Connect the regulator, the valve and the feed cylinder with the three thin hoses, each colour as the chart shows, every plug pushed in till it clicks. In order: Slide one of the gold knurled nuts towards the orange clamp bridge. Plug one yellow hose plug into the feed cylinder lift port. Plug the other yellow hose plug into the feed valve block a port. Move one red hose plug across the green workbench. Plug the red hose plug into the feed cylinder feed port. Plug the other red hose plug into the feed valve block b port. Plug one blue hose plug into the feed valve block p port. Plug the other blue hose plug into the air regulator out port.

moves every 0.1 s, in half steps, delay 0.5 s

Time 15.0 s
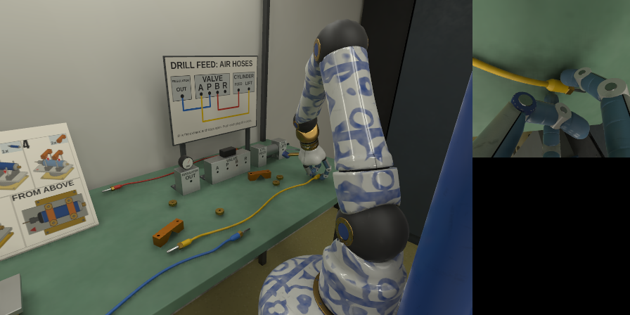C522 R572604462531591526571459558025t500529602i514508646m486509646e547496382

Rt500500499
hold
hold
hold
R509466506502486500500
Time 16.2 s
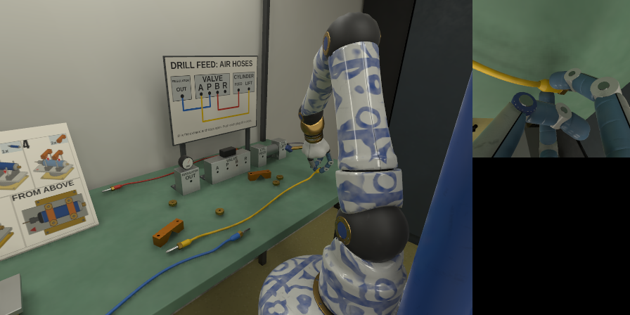C522 R575595464528591530562459567018t500529601i511500642m488501642e551494378

R523486541500438500500
R514490544502438502500
R500494547502438502500
R491496552502438500500
R478500559502440500500
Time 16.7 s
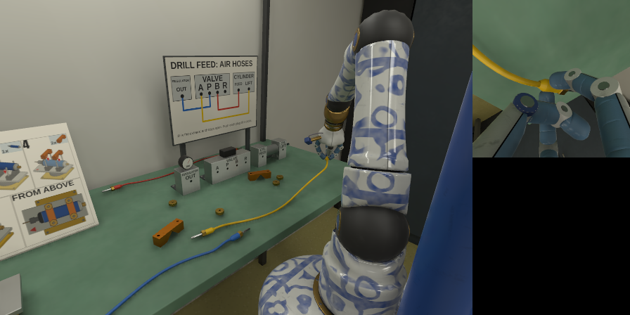C522 R585588473509591540519459589018t500529601i511500642m488501642e564493376

R467504567502442502500
R453512579500452502500
R442520585500466500500
R444524575502482500500
R459518554504492499500
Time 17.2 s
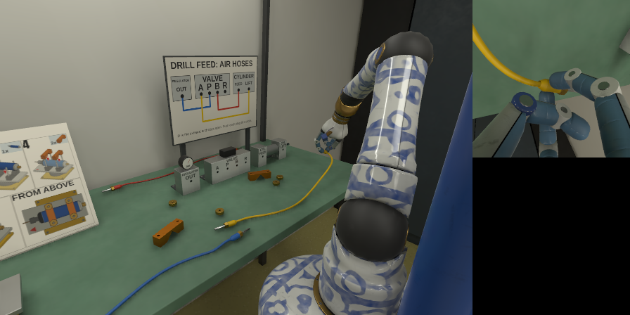C522 R586586485486591538468459586018t500529601i511500642m488501642e580501384

R479508528
R492502510
hold
hold
hold
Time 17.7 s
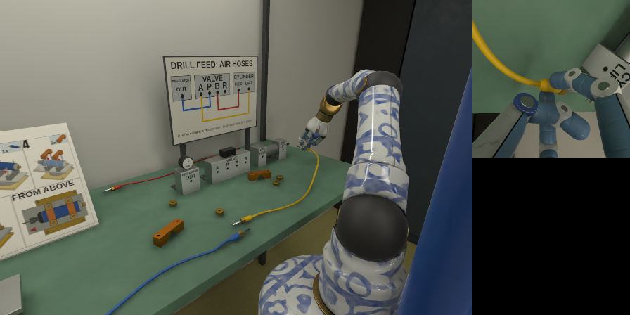C522 R573590505474591531443459571018t500529601i511500642m488501642e583520404

hold
hold
R502498502
hold
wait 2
R485508495
